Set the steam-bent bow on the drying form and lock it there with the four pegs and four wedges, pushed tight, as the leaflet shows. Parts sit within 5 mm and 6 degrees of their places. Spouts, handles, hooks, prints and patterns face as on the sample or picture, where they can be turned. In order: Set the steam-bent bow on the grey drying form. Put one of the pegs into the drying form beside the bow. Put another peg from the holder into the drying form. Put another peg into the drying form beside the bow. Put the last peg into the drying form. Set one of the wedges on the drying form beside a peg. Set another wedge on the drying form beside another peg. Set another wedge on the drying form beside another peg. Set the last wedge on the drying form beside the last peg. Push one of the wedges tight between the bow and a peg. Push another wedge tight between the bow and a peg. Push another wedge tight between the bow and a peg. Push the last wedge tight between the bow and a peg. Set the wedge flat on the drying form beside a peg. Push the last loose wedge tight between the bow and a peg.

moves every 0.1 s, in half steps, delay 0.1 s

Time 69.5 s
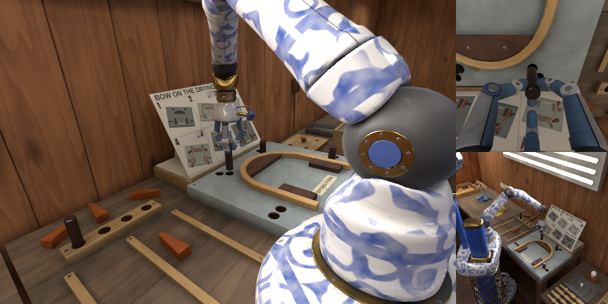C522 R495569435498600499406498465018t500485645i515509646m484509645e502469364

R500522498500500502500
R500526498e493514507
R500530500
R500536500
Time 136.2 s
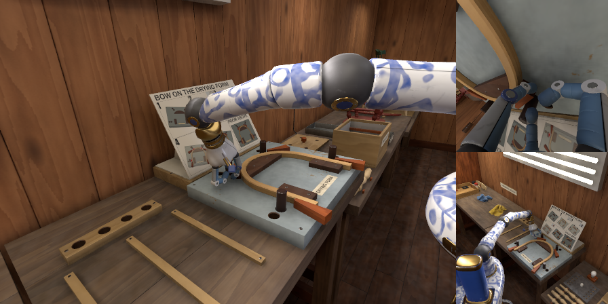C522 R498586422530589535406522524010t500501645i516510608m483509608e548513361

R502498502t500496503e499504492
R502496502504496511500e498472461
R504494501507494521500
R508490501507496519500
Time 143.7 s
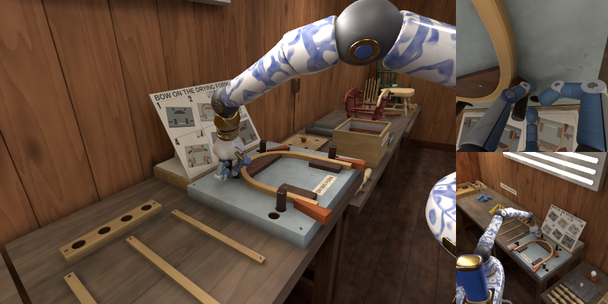C522 R495586423500596528400500499010t500501646i516510608m483509608e552494357

Rt500498502
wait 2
R504500501
R510500502
R512500500
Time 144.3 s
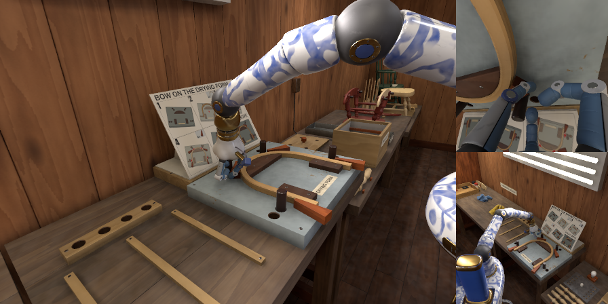C522 R496586423500596528400500498010t500500647i516510608m483509608e552493357

R514498500
R512498500
R508500499t500498500e500498490
R504500499
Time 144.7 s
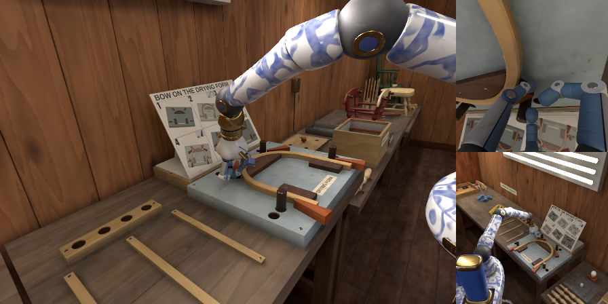C522 R498586423500596528400500499010t500500647i516510608m483509608e553491355

R503500496
hold
hold
R500500498t500501500
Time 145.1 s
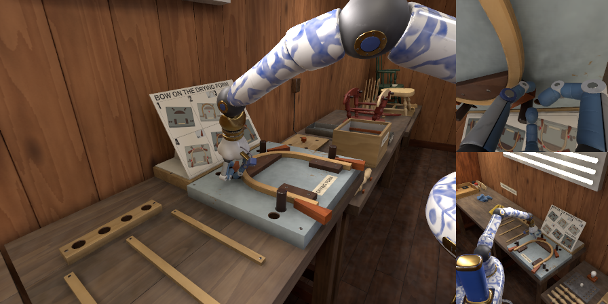C522 R499586422500596528400500499010t500499647i516510608m483509608e553491355

hold
hold
hold
hold
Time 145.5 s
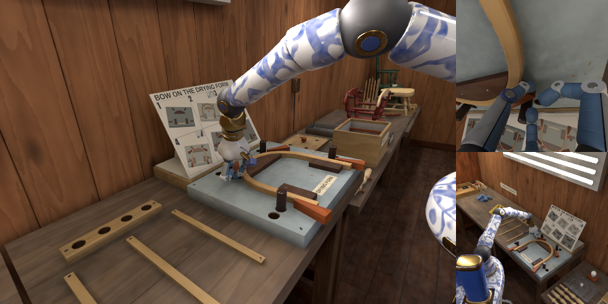C522 R499586422500596528400500499010t500500647i516510608m483509608e553491354

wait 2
R500500498
hold
R500498498
hold
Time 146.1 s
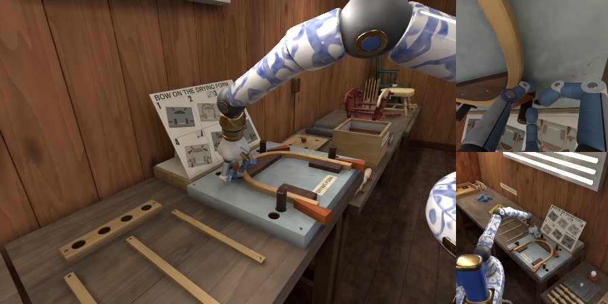C522 R499586422500596528400500499010t500500647i516510608m483509608e553491354

hold
R498500498
hold
hold
hold
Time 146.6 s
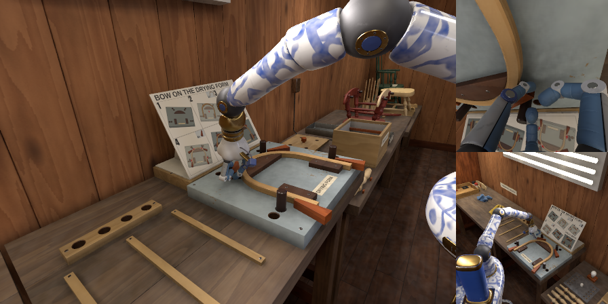C522 R499586421500596528400500499010t500500647i516510608m483509608e553491354

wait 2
R500500498
hold
R498498498
R498498498
R499500496
hold
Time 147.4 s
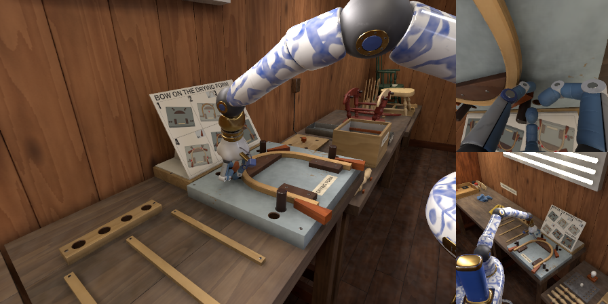C522 R498586421500596528400500499010t500500647i516510608m483509608e553491353

hold
R500498498
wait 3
R495492493502500502500
R495478483
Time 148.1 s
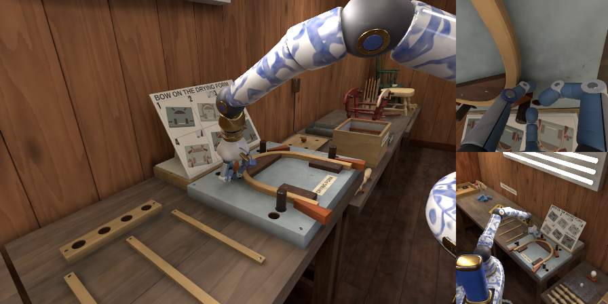C522 R498585420499596528400500499010t500500647i516510608m483509608e553490353

R498450475
R505428472500498500500
R518422463500492500500
R535434449502486498500
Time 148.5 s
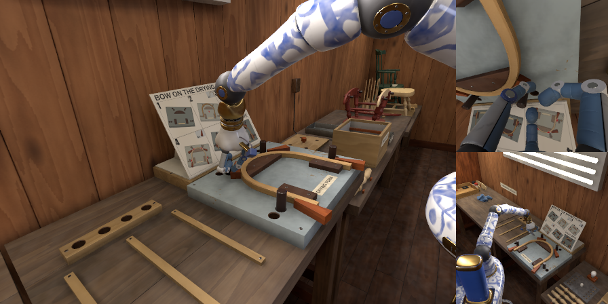C522 R499573414498596528400499496010t500500647i516510608m483509608e557481347

R560462435503476494500
R580488422503468492500
R591504418505462493500e569432441
R598510413505460493500
